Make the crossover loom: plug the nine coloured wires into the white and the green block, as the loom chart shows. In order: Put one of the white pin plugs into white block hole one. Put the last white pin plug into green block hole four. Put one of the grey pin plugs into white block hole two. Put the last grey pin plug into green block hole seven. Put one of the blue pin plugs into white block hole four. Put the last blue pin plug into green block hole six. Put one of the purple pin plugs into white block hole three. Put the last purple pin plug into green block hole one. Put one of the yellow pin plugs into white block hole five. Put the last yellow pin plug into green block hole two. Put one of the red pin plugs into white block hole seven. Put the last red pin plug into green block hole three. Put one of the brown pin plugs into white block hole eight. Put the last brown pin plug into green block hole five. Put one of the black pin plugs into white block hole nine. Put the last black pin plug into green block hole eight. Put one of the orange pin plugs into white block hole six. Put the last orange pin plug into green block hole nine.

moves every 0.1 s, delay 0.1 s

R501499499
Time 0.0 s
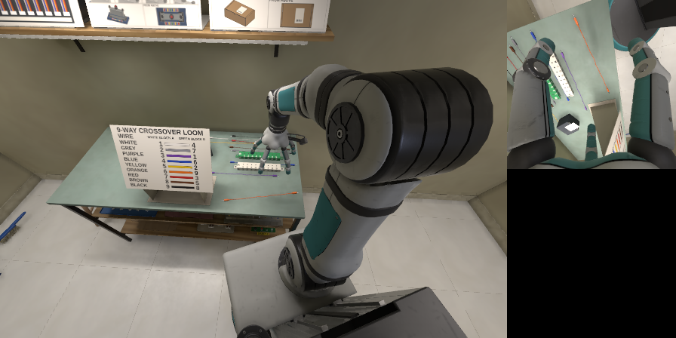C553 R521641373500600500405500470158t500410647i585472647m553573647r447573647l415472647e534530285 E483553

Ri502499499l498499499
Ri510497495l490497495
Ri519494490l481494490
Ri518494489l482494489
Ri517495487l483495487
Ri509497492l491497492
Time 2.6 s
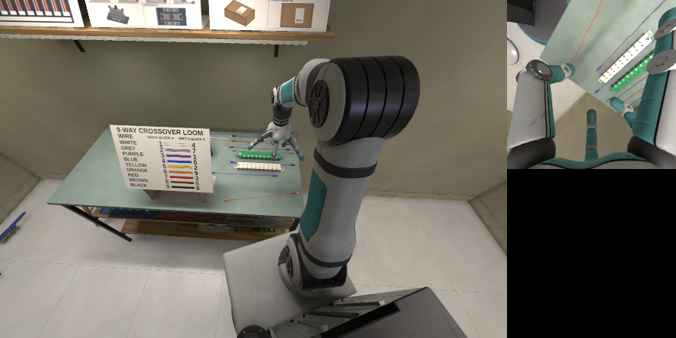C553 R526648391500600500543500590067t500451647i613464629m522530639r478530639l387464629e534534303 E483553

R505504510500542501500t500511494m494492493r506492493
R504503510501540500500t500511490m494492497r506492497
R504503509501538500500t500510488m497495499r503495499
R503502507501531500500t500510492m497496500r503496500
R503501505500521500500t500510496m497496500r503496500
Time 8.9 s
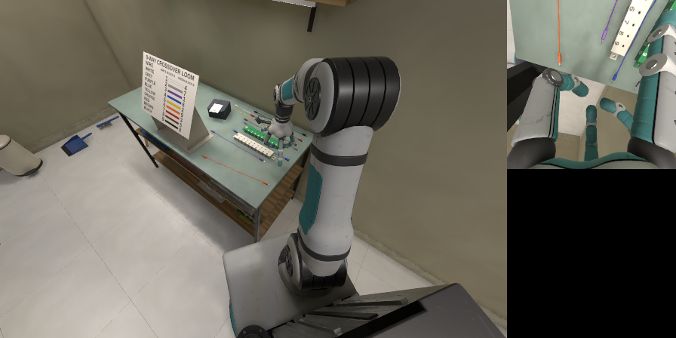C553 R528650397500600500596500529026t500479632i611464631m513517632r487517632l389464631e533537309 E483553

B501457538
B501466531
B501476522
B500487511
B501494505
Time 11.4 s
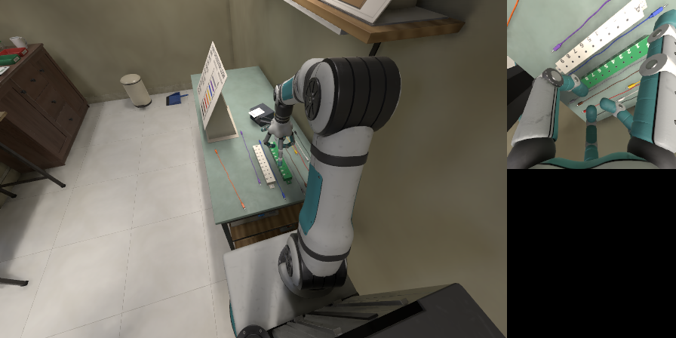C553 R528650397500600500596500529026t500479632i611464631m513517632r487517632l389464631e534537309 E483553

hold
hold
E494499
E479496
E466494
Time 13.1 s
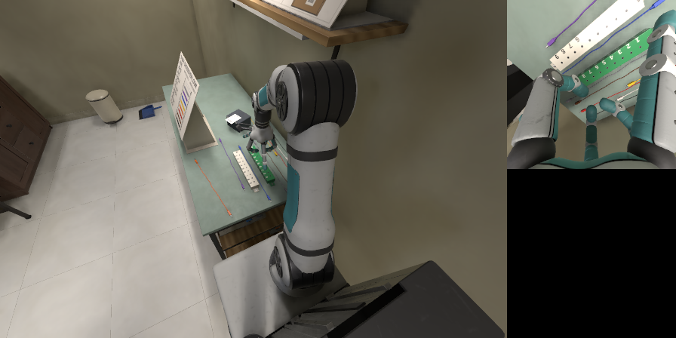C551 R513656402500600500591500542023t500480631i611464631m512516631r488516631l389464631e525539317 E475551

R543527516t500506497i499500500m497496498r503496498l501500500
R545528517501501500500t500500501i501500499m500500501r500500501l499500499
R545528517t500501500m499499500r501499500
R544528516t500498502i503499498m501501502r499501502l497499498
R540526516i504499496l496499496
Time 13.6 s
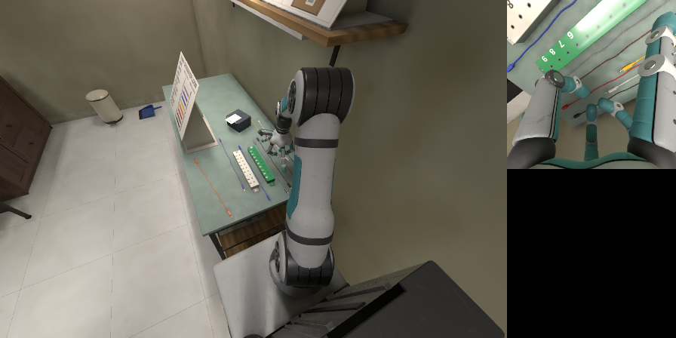C551 R537672412500600500591501542020t500482632i610464631m511515632r489515632l390464631e533548331 E475551

R536522514i502499498l498499498
R527516510
R516510505
R507504502
R502500500
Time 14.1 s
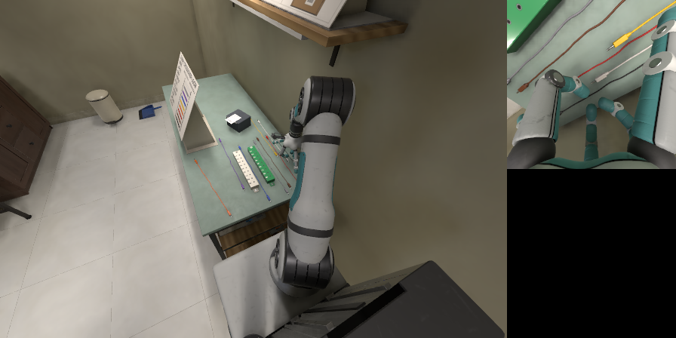C551 R549681417500600500591500542021t500482632i613463629m511515633r489515633l387463629e538555338 E475551

R500499499500501500500
hold
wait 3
R499498499
hold
hold
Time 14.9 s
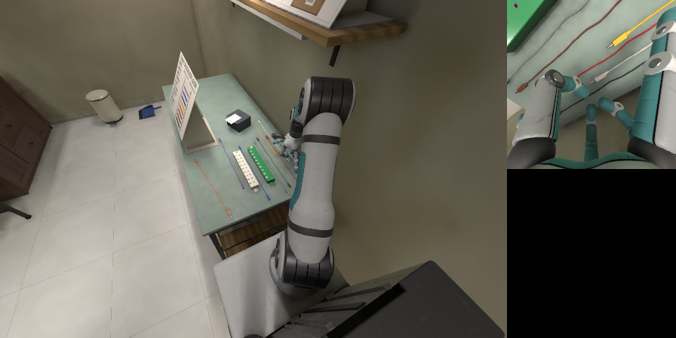C551 R549680417500600500591500541021t500482632i613463629m511515633r489515633l387463629e538554338 E475551

hold
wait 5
R497509507
R494520515500499500500
R494525515
R497524510
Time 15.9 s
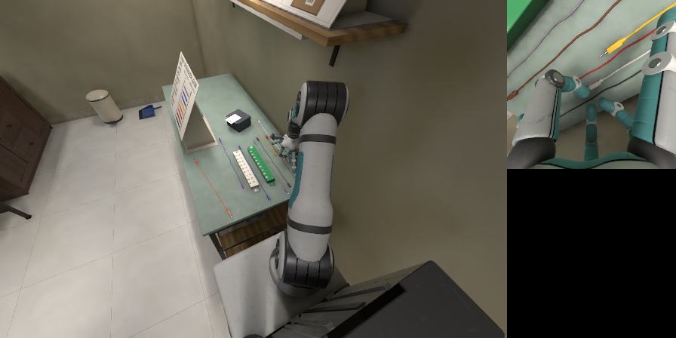C551 R547688422500600499591501542021t500482632i613463629m511515633r489515633l387463629e538561344 E475551

R499517504
R499511500
R500507499
R500506499
R500503499
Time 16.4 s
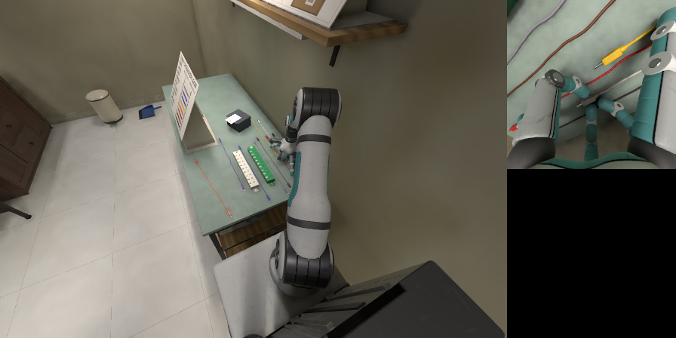C551 R547695423500600500591500542021t500482632i613463629m511515633r489515633l387463629e538565347 E475551

R500501499
hold
hold
R500502499
R500504499
Rr501500500
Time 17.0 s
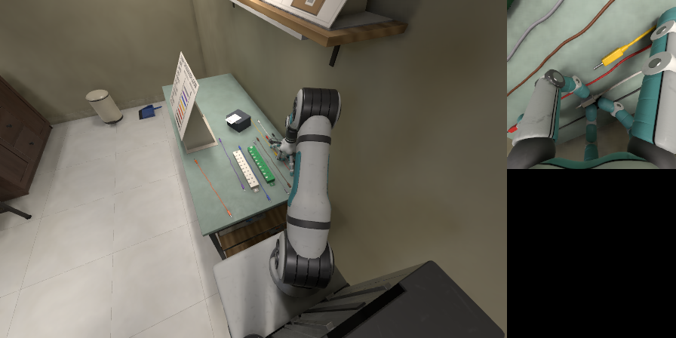C551 R547695424500600500591500542021t500481632i613463629m511515632r489515632l387463629e538565348 E475551

Rt500500501
hold
Rr501501501
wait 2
R500502499500499500500
R500501499t500501501m500499501r501500501
Rt500504501m498496501r503497501
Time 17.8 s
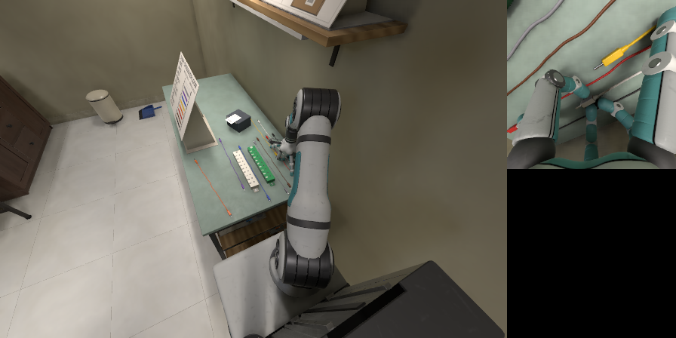C551 R547695424500600500591500542020t500482632i613463629m511515632r489515632l387463629e538565348 E475551

Rt500505500r503496500
R500501498t500505500m497496500r503496500
Rt500505500m497496500r503496500
Rt500505500m497496500r503496500
Rt500499500m498498500r499500500
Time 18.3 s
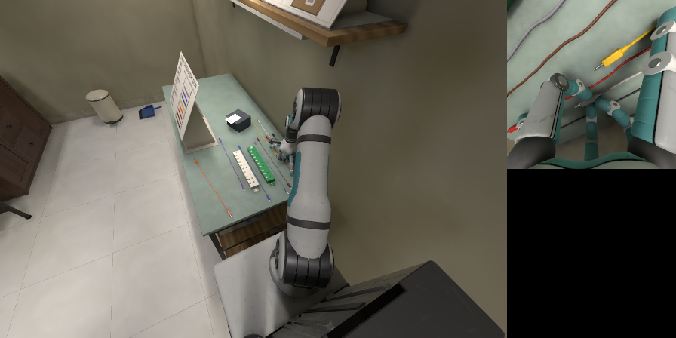C551 R547695424500600500591500542008t500488633i613463629m507510633r493510633l387463629e538565347 E475551

Rt500503498m498498498r502498498
Rt500504497i497501503m498497497r502497497l503501503
Ri495502505l505502505
Ri494502505l506502505
Ri494502505l505502504
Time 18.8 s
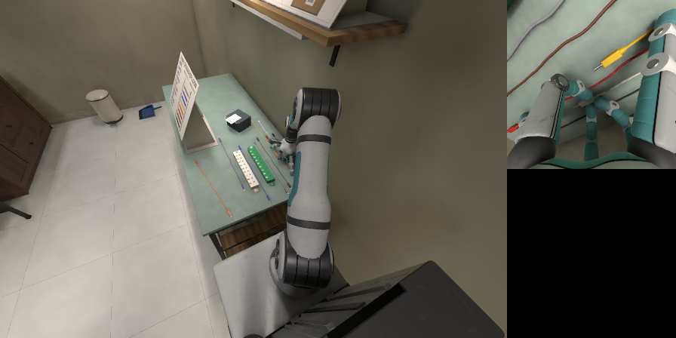C551 R547695424500600500591500542007t500489632i611464631m507509632r493510632l391465633e538565347 E475551

hold
Ri494502505l506502505
R501499498m498497498
R501487498t500504498
R502473496i494502505
R505462487500497500500t500503498i494502504m498498498r502497498
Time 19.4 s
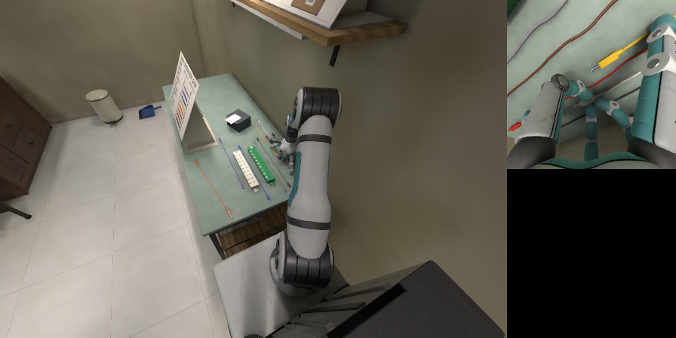C551 R547691423500600500591500542007t500489633i606466635m507509633r493510633l396466637e538562344 E475551

R509457476500494500500i496501503l500500499
R513458468500493500500i497501502l499500499
R515460462500492500500i497501502m498497498l501500500
R515462460499491500500t500504498r503497498l505502503
R515462460499491500500i497501502l506502504
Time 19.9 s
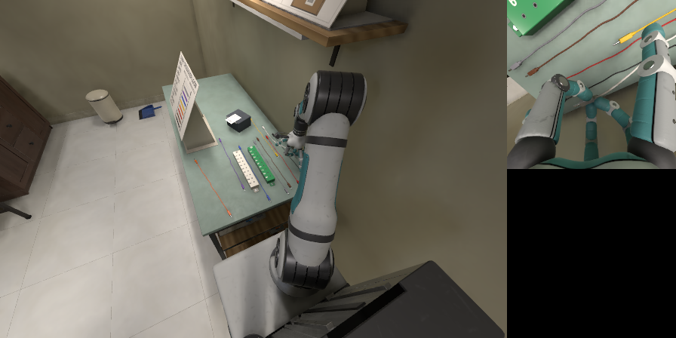C551 R553669408499600501585500553007t500489633i600467640m507510633r493510633l398467638e539544324 E475551

R516462461499491499500i497501502l506502504
R516462460499491499500i497501502m498496497r503496497l505501503
R515462460499491500500
R516462460499491500500
R516462461499491500500
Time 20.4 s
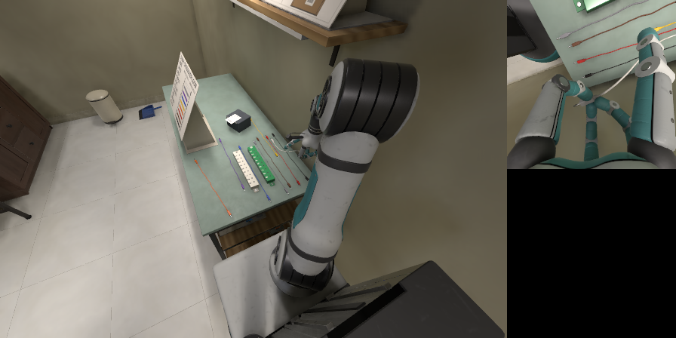C551 R562648386500600501574500567007t500489633i596469642m507510633r493510633l406469643e537533299 E475551

R515462461499491500500
R511462461499489500500
R505462463499487500500
R492468472499485500500
R478477483499483500500
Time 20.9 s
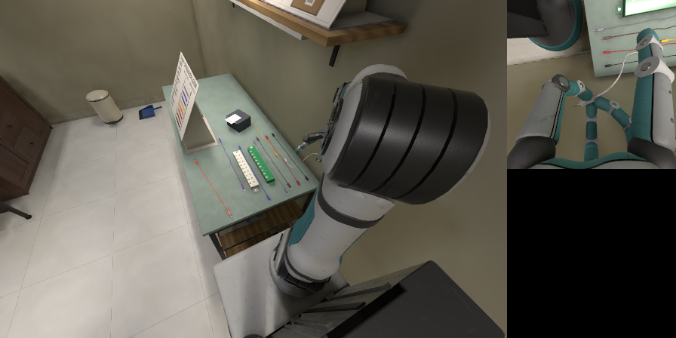C551 R567628366500600501558499582007t500489633i596469642m507510633r493510633l406469643e529529276 E475551

R468487494499483500500
R464493502499484500500
R463496506499484500500
R463497506500485501500
R463495505500486501500
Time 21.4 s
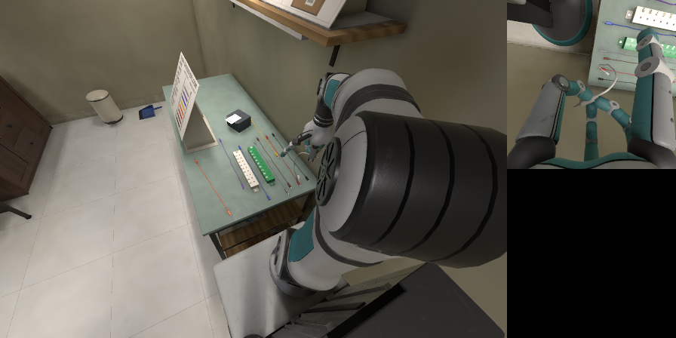C551 R548622364501600500529500596007t500489633i596469642m507510633r493510633l406469643e528530269 E475551

R464492504500485501500
R464490503500485501500
R465488503500486501500
R466485502500486501500m497497497
R467483500500486501500t500504497
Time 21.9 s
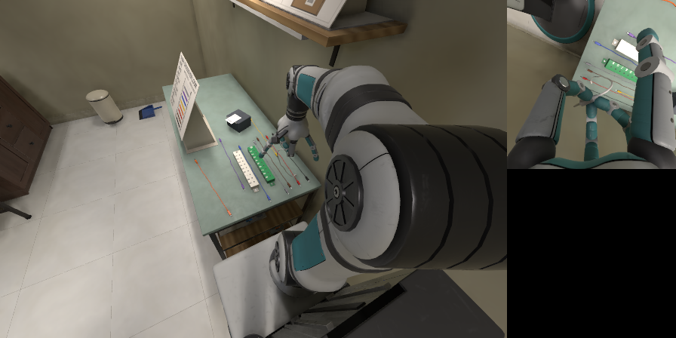C551 R528617366500600500502500600007t500489633i596469642m507510633r493510633l406469643e530530268 E475551

R467482499500486500500r502496497l499500500
R468481499500487500500
R467482500500486501500l501501500
R467484500500486501500r503496497l500500499
R469488501499487501500l500500499
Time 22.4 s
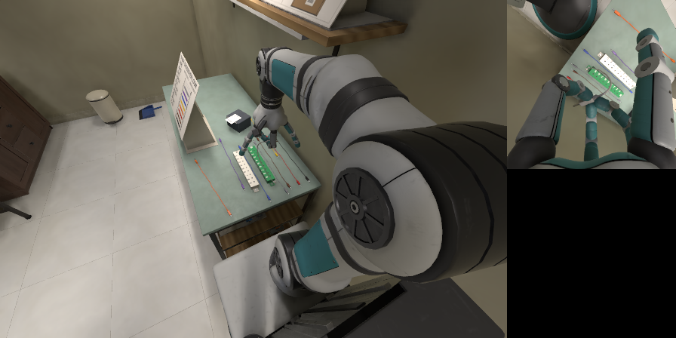C551 R509607366501600501475500597007t500489633i596469642m507510633r493510633l406470643e532530268 E475551

R471492502499488501500l501500500
R472496503500489501500t500503497m498497498r503497497l500500501
R473499503500490501500t500503498i501500499r502497498l498499499
R473503504500490501500i502500499l497499498
R474507505500490500500i502499498l497499498
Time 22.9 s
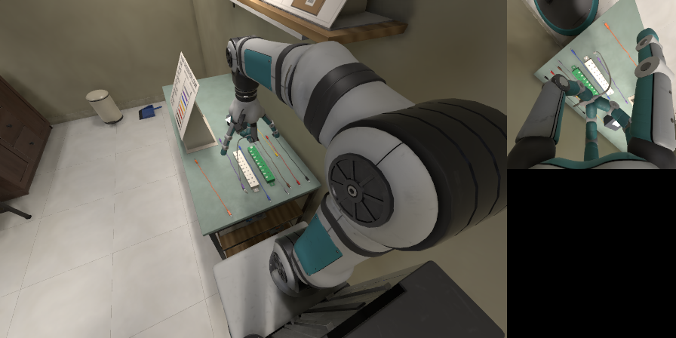C551 R492604367500600500454500589007t500489633i596469642m507510633r493510633l405469642e531529275 E475551

R480512505500492500500i502499498l497499498
R487516505500494501500
R493516505
R498516504500499501500
R500518504
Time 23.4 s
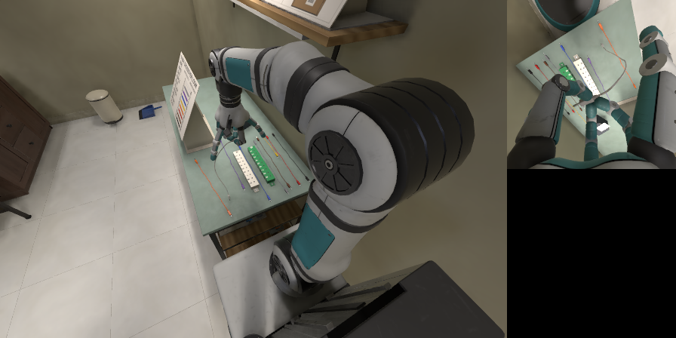C551 R484612370500600500444500583007t500489633i599468640m507510633r493510633l402468640e528530281 E475551

R500519505
R500520507
R499522510
R496528515
R493532519
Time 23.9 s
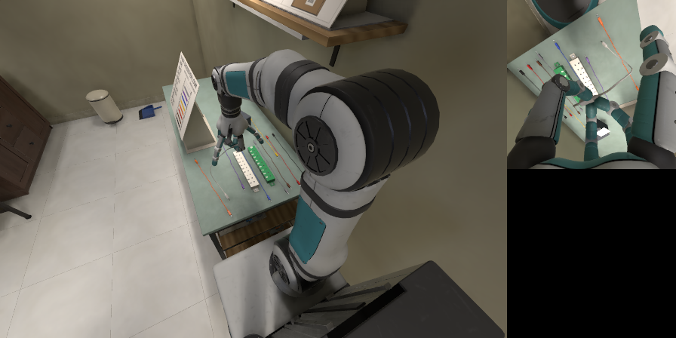C551 R482624375500600500444500583007t500489633i599468640m507510633r493510633l402468640e524530290 E475551

R491533522
R491533523t500504497i500500501r503497497
R491533523i498501501l501501501
R491532523i496501502r503496497l503501502
R491532522i496501502
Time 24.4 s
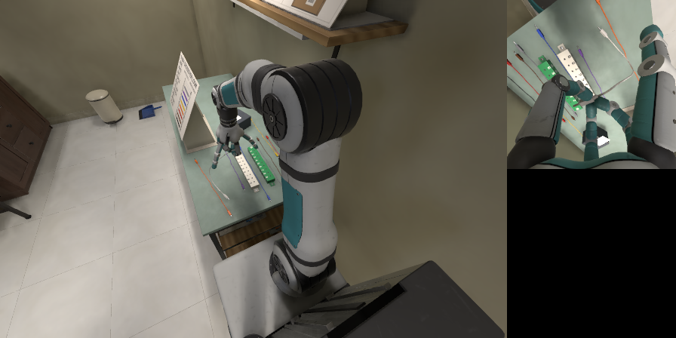C551 R477643387500600499444501583007t500489633i597468641m507510633r493510633l402468640e516536307 E475551

R492533522500500502500l503501502
R492536523499500504500i498501501
R493536522498500504500
R496530518498500504500
R498523513498500505500
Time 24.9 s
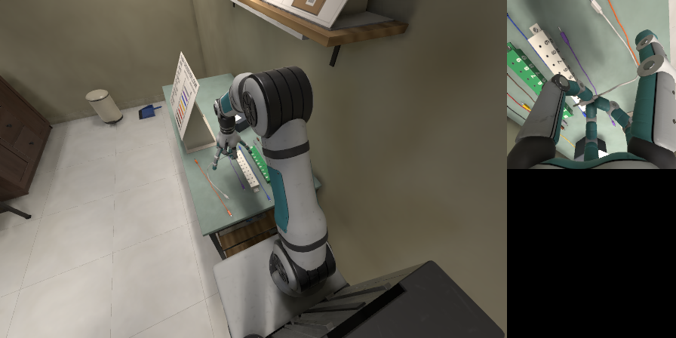C551 R472663400496600496444501583007t500489633i594470642m507510633r493510633l405469643e509546325 E475551

R499520510498500505500
R499521510498500505500t500503498i501500500m499497498r503497497
R499529512497500506500i503499499l498499499
R499536512497500506500i504499498l497499498
R499532507498500503500i503499498l497499498
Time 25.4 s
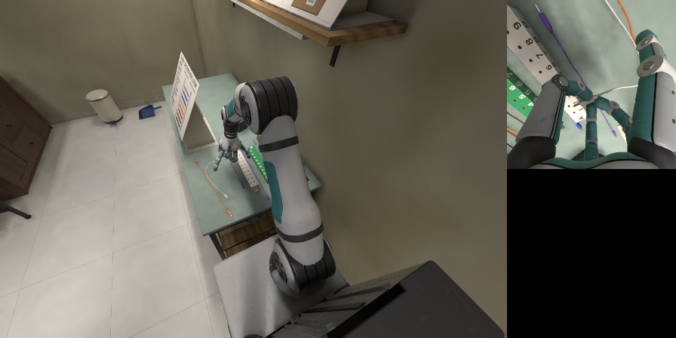C551 R470678406486599490444500583007t500489633i596469642m507510633r493510633l405469642e508557337 E475551

R500522502m498497498
R501511499
hold
Rl499500499
Ri501500500
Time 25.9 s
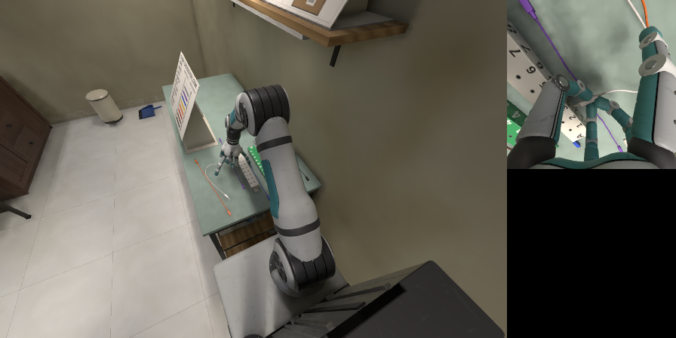C551 R470687407484598489444500583007t500489633i598468640m507510633r493510633l402468640e507560340 E475551

hold
hold
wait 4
R503504501i501499499m499498499r502497498l498499499
R505509503
R505507504i502499499l498499499
